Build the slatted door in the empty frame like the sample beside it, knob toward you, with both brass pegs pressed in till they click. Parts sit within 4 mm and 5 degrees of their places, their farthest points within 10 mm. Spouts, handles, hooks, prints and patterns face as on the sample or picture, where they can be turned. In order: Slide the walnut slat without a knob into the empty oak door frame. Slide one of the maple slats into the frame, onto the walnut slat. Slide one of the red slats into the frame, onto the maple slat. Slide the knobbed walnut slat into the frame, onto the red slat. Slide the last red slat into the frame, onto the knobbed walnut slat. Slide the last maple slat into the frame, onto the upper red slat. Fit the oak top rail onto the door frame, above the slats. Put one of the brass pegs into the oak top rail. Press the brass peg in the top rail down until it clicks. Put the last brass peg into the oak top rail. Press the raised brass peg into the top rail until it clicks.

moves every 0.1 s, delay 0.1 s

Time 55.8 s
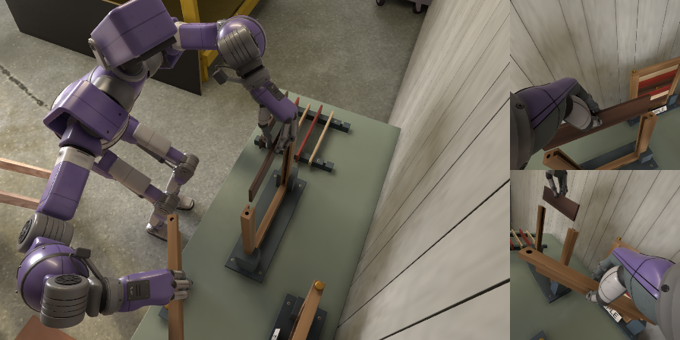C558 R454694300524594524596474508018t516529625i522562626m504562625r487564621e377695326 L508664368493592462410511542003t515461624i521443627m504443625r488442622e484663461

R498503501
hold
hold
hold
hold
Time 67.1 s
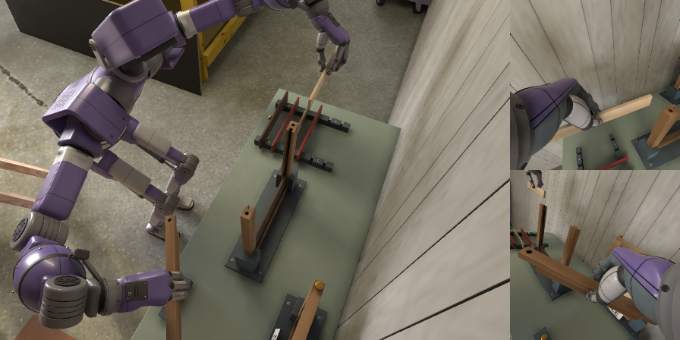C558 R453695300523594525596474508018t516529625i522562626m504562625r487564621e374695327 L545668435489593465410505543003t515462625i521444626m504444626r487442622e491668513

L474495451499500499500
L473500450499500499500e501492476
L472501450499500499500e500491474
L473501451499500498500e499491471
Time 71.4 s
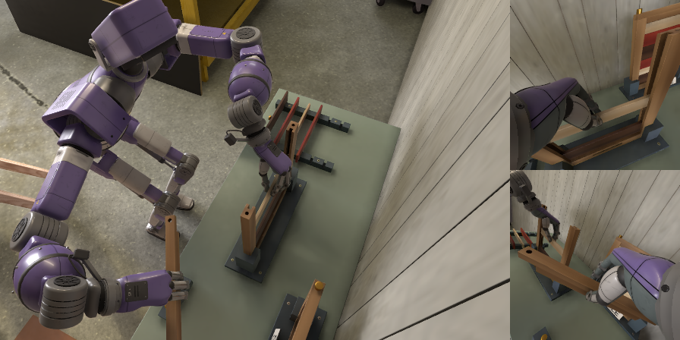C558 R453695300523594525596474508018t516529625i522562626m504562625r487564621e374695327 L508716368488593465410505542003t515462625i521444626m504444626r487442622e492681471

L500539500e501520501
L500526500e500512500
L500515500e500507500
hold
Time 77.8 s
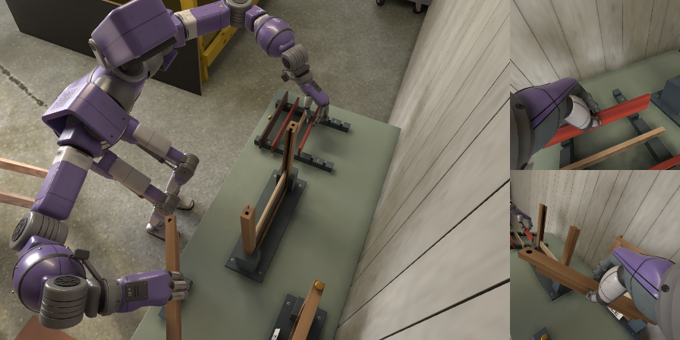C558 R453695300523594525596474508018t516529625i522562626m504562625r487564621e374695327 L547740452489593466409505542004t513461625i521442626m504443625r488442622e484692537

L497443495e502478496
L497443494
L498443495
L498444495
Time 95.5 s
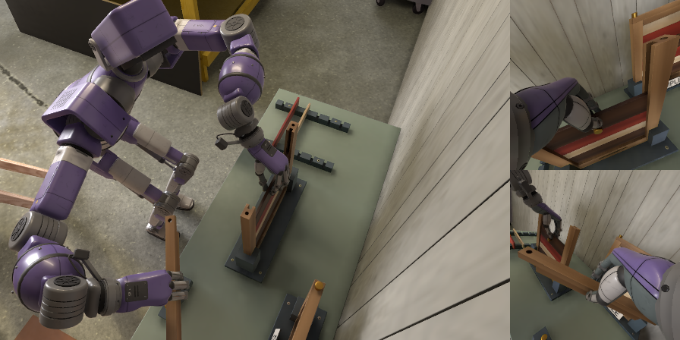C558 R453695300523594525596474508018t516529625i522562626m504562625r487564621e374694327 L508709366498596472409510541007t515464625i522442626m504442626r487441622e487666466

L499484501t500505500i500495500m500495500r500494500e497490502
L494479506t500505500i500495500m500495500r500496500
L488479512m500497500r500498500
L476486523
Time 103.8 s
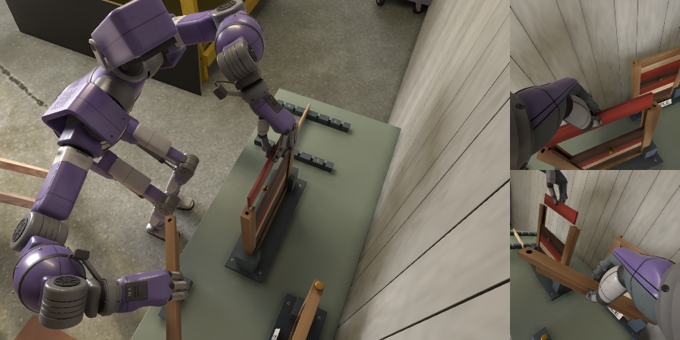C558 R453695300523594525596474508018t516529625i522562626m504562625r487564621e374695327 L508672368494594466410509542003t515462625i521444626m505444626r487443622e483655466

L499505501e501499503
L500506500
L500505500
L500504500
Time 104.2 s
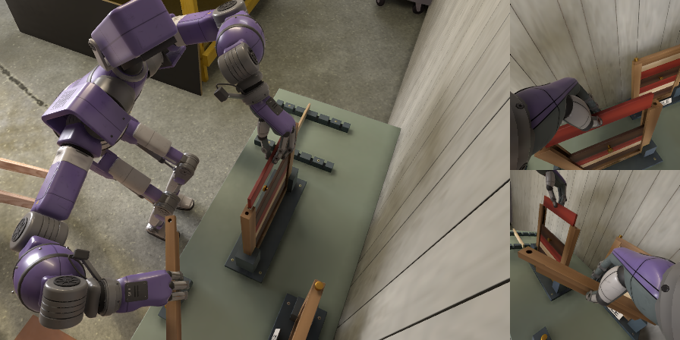C558 R453695300523594525596474508018t516529625i522562626m504562625r487564621e374695327 L508674368493594466409509541003t515462625i521444626m505444626r487443622e483655467

hold
hold
L500507501
L500516500
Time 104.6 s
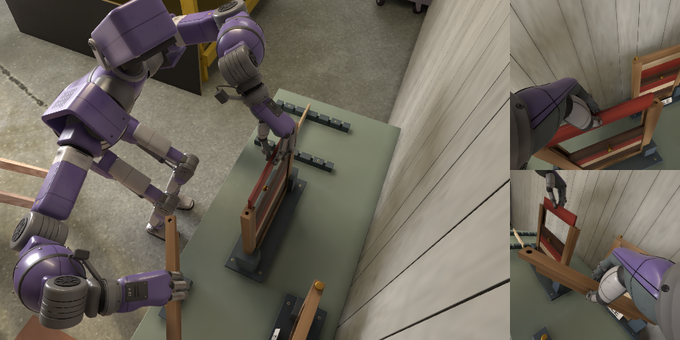C558 R453695300523594525596474508018t516529625i522562626m504562625r487564621e374695327 L508676368493594466409508541003t515462625i521444626m505444626r487443622e484656467

L501530500
L500540500499501501500
L500541500e510518507
L500535500e507514504
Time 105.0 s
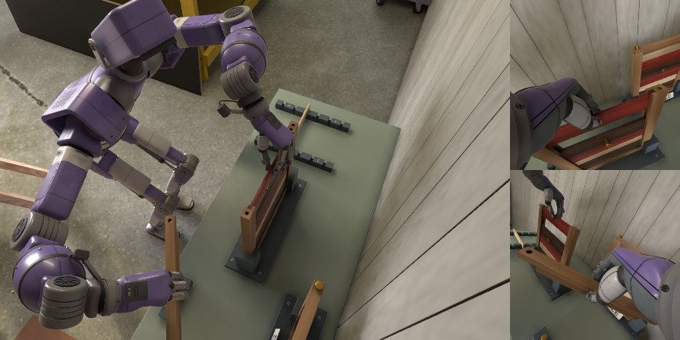C558 R453695300523594525596474508018t516529625i522562626m504562625r487564621e374695327 L509689368492594466410508542003t515462625i521444626m505444626r487443622e487661469

L500524500e504509502
L500515501
L500505500
L500501500
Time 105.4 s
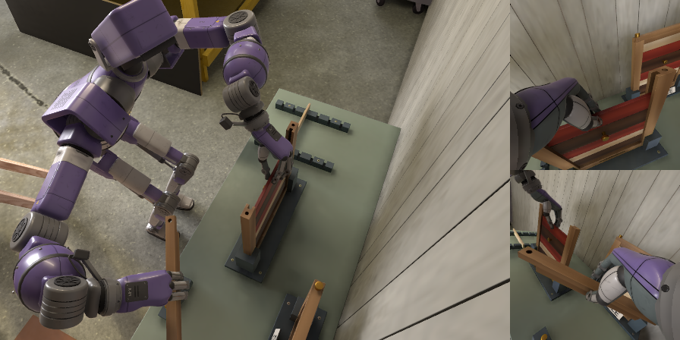C558 R453695300523594525596474508018t516529625i522562626m504562625r487564621e374695327 L509698368492593465410508542003t515462625i521444626m505444626r487443622e489666471

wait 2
L500501500t499499500i500501500m499500500
Lt499500500i500501500m500501500
Lt500501500i500499500m500499500r500499500
L500499500t500501500i500499500m501498500r500498500
L500493500t500501500i500498500m500497500r500497500
L499485501t500502500i500497500m500497500r500496500
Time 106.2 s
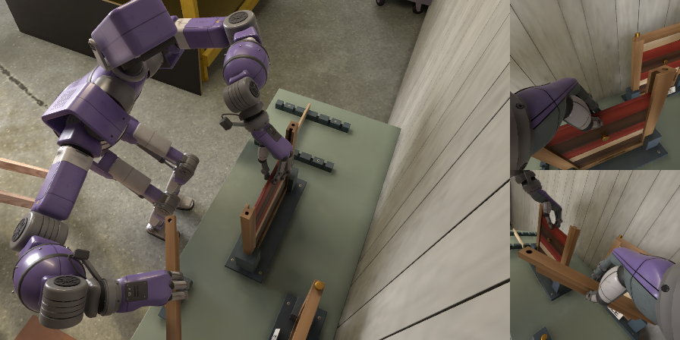C558 R453695300523594525596474508018t516529625i522562626m504562625r487564621e374695327 L509698368492594465410508542007t515464625i522442627m505442626r487442622e489666471

L494480504t500506499i500493499m500494499r500494500
L488480510t500505499i500495499m500496499r500496500
L476485520
L466493529e502486526
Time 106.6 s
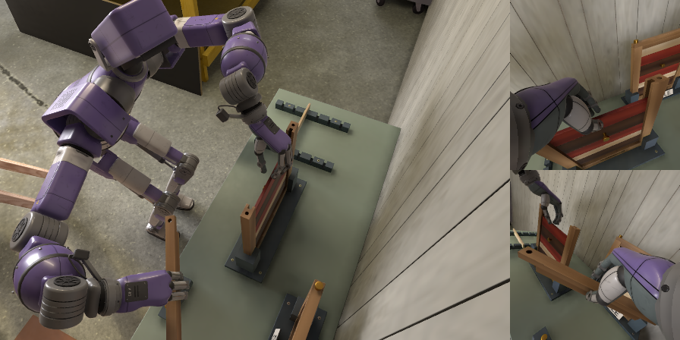C558 R453695300523594525596474508018t516529625i522562626m504562625r487564621e374695327 L506691370492593465410508542017t515469624i522437626m505437625r487436622e489663472

L466503538m499500500
L474509545
L492516549501500501500
L507521550
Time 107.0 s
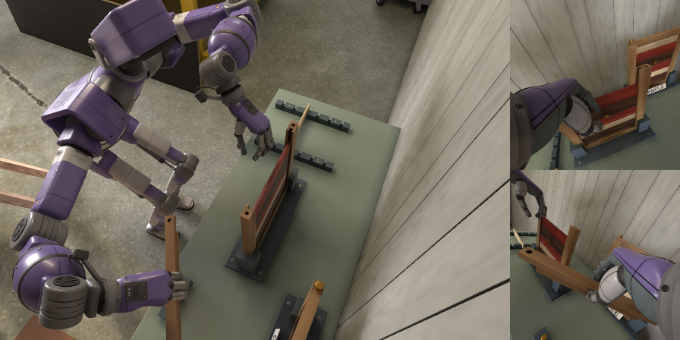C558 R453695300523594525596474508018t516529625i522562626m504562625r487564621e374695327 L494691384493593465410509542019t515470624i522436626m504436625r487436622e490660485

L518525549502500502500e505517550
L521524547e501517550
L522525547e498520549
L523525546501500501500e495522548
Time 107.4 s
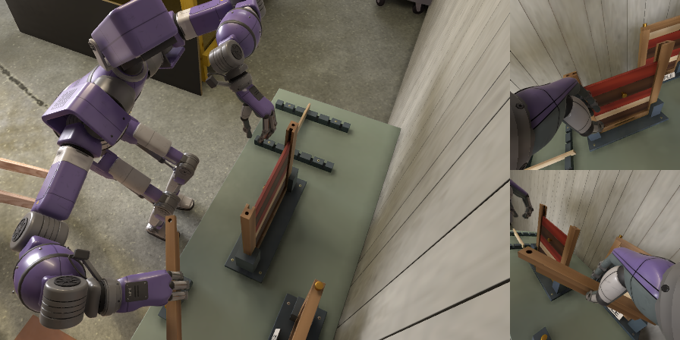C558 R453695300523594525596474508018t516529625i522562626m504562625r487564621e374695327 L499700404492594466409507542019t515470624i522436626m504436625r487436622e493666506

L525526546e491521546
L526526544e488520544
L528527543
L529527540
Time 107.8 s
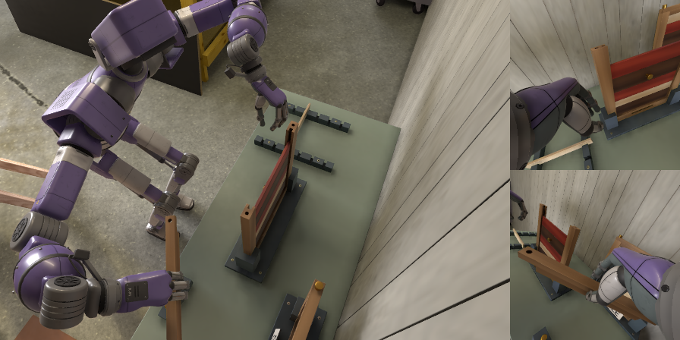C558 R453696300523594525596474508018t516529625i522562626m504562625r487564621e374695327 L509710423491594467409506542019t515470624i522436626m504436625r487436622e489675525

L532529539501500501500
L532529537
L532529537
L531531537e487511519
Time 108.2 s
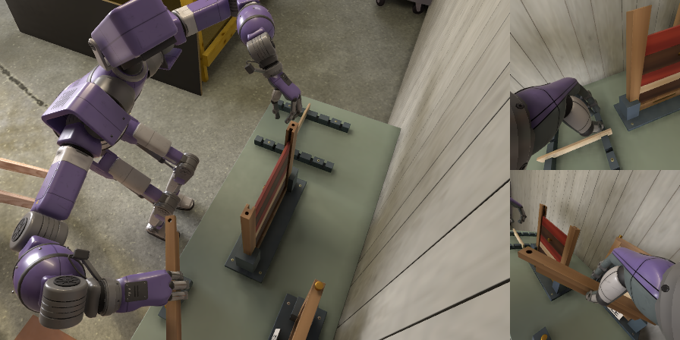C558 R453695300523594525596474508018t516529625i522562626m504562625r487564621e374695327 L522722439490594467409505542019t515470624i522436626m504436625r487436622e483683538

L529534535
L526538531
L519544522
L511548513
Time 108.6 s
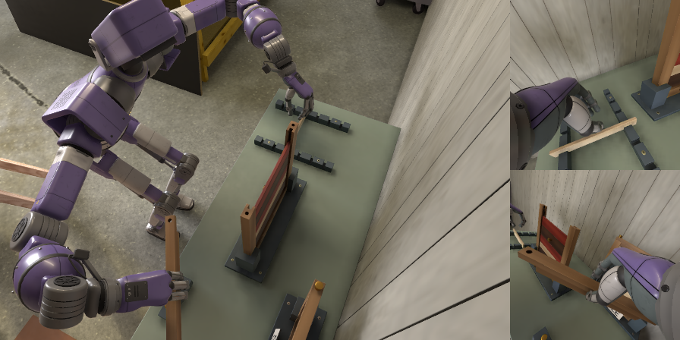C558 R453695300523594525596474508018t516529625i522562626m504562625r487564621e374695327 L534736453490594468409505542019t515470624i522436626m504436625r487436622e479689545

L505543506
L502532502500500499500e501509498
L500524500e502505497
L500517499
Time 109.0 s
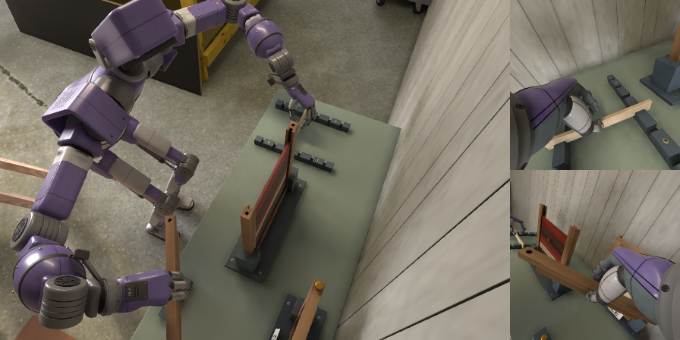C558 R453695300523594525596474508018t516529625i522562626m504562625r487564621e374695327 L537753457490594468410505542019t515470624i522436626m504436625r487435622e478695545

L500510499
hold
hold
hold
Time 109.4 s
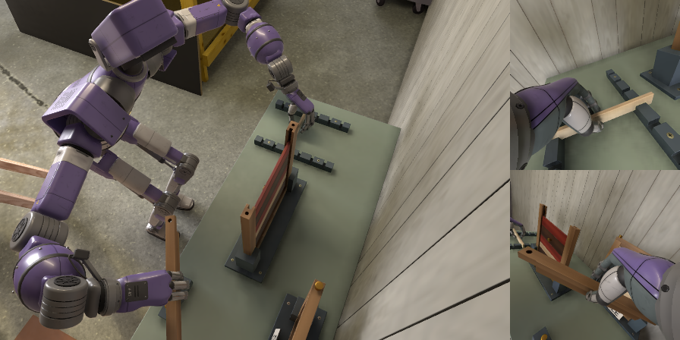C558 R453695300523594525596474508018t516529625i522562626m504562625r487564621e374695327 L537758457490594468409505542019t515470624i522436626m504436625r487435622e479696544

hold
Lt501494500i500506500m500507501r500507500
Lt501491500
Li500506500m500506500
Li499505499
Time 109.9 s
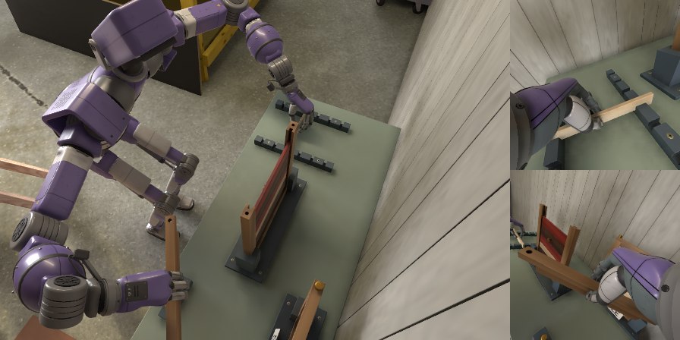C558 R453695300523594525596474508018t516529625i522562626m504562625r487564621e374695327 L537758457490594468409505542007t516464624i522441626m504442626r487442622e479696544

Lt500495499m500502499
Lt500492499i499506499m501503499
Lt500489498i500506499m501504498
Lt500487497i500506499m501505498
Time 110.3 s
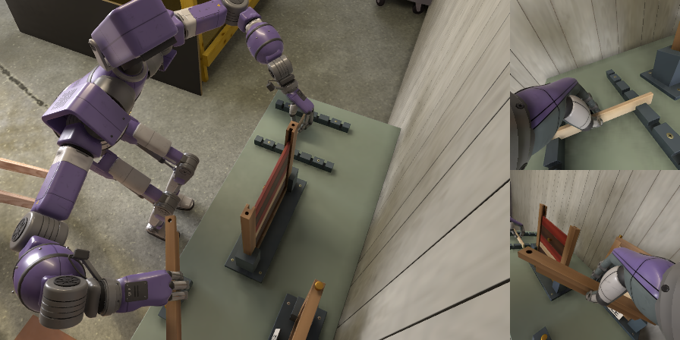C558 R453695300523594525596474508018t516529625i522562626m504562625r487564621e374695327 L537758457490594468409505542004t515463625i521444626m504443626r487442622e479696544

Lt500486496i500508498m500506498
Lt500485495i500510497
L500501500
hold
L500500500
L500494500t498498498m500500499
L500486500t498496497
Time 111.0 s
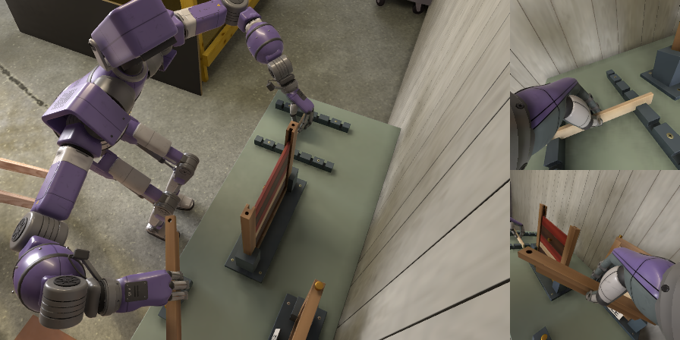C558 R453695300523594525596474508018t516529625i522562626m504562625r487564621e374695327 L537757457490594468409505542003t515462625i522444627m504444626r487442622e479696544

L500474500t498494496m500501498
L499465499t499488494m500501499
L495455496t500484494
L490449492t501480494m500501501
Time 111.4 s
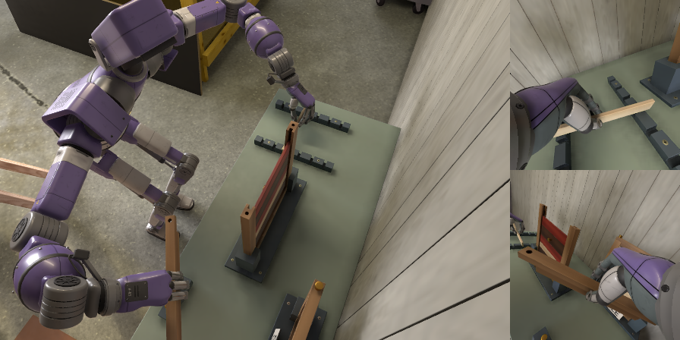C558 R453695300523594525596474508018t516529625i522562626m504562625r487564621e374695327 L537748457490594468409505542004t513465624i522447626m504444625r487442622e478693545

L482449487e500481500
L477454481e503481496
L475456475e506481492
L476459472
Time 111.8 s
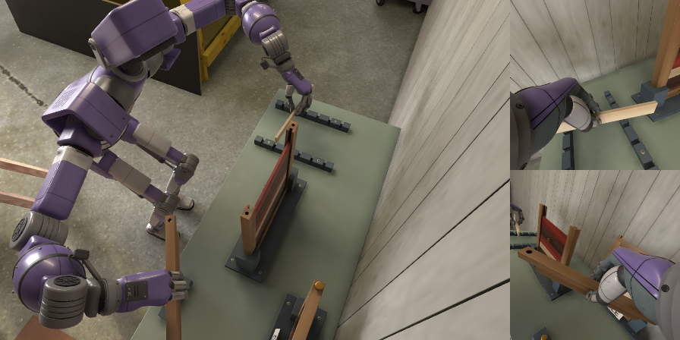C558 R453695300523594525596474508018t516529625i522562626m504562625r487564621e374695327 L530728452491594468409506542003t513462624i522445627m504442627r487440623e478686545

L478460467
L480461463499501499500
L482463462
L482463461e514476468
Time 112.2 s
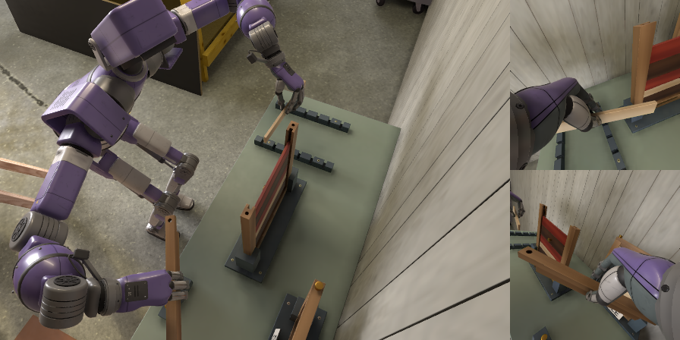C558 R453695300523594525596474508018t516529625i522562626m504562625r487564621e374695327 L521712439491594467410506542003t513461624i522444627m504442627r487440623e483679537

L482464461499500499500
L482463460
L482463460499500499500
L483464461
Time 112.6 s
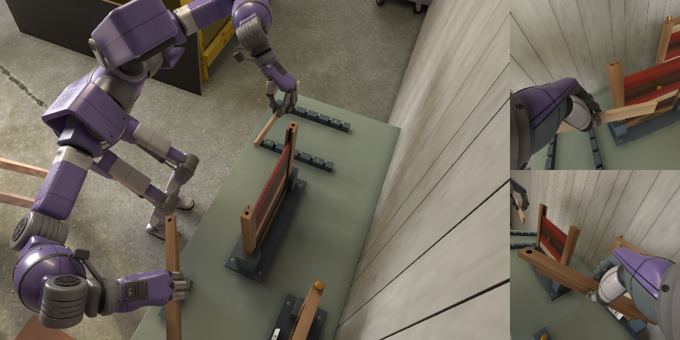C558 R453695300523594525596474508018t516529625i522562626m504562625r487564621e374695327 L514697423492594466410508542003t513461624i522444627m504442627r487440623e489669523

L483464461499500499500e501472460
L482463461499500498500
L482463460
L484465459
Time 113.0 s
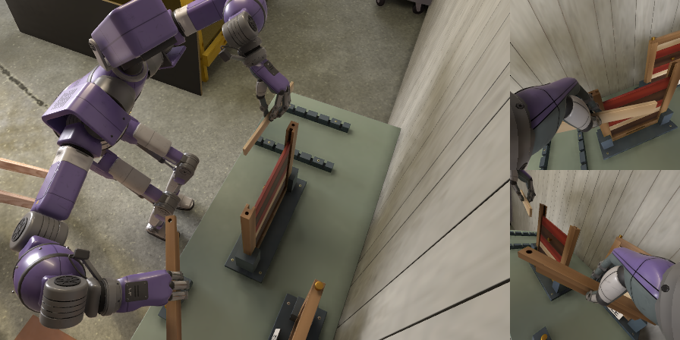C558 R453695300523594525596474508018t516529625i522562626m504562625r487564621e374695327 L507682406493594466410509542003t513461624i522444627m504442627r487440623e489659507

L490470456499500499500
L497476453e489483451
L506486451e489490450
L513495451e489498451
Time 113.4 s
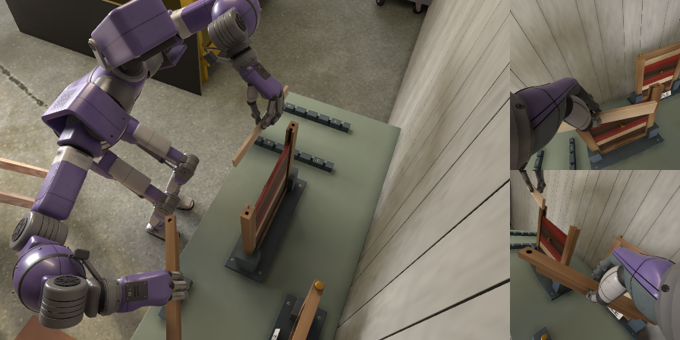C558 R453695300523594525596474508018t516529625i522562626m504562625r487564621e374695327 L502669388494594465410510542003t513461624i522444627m504442627r487440623e486650488

L516504456e491505456
L514509463
L509513478
L505515490
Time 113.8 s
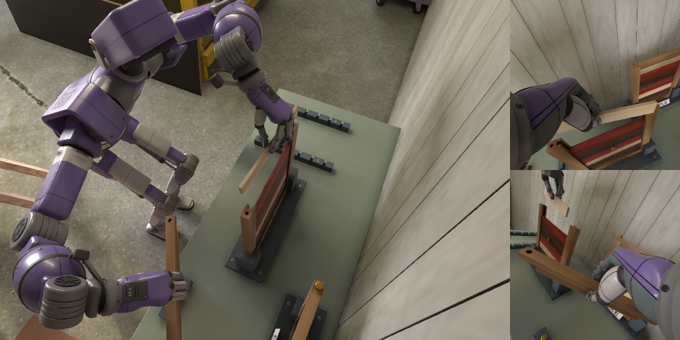C558 R453695300523594525596474508018t516529625i522562626m504562625r487564621e374695327 L507669370494594466410510543003t513461624i522444627m504442627r487440623e482651469

L503509499
L501504501
hold
hold
